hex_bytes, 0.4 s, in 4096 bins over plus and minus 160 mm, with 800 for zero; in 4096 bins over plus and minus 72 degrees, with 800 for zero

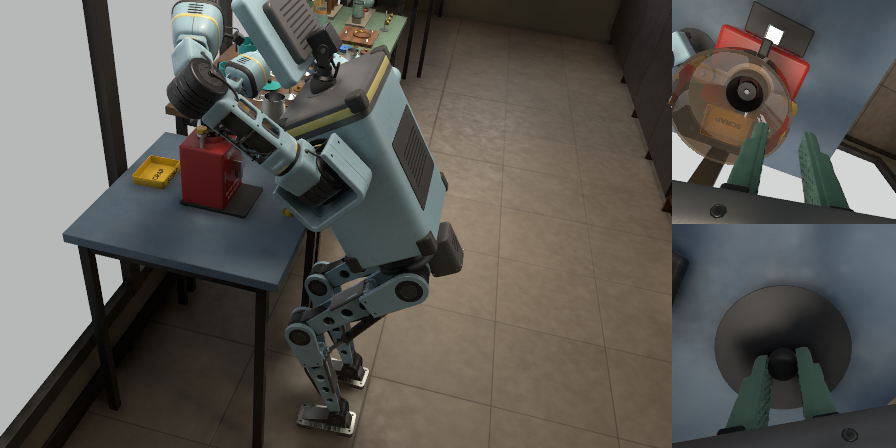R -263 1049 1737, 0 100 -1, -52 0 85, 22. L -271 706 1501, -1 100 0, -4 0 -100, 28. Base. Camera 1837, 5 59 80, 100 -9 0

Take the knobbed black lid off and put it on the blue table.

7FF80180080A80B800A7380881C810800800800BF2800800800
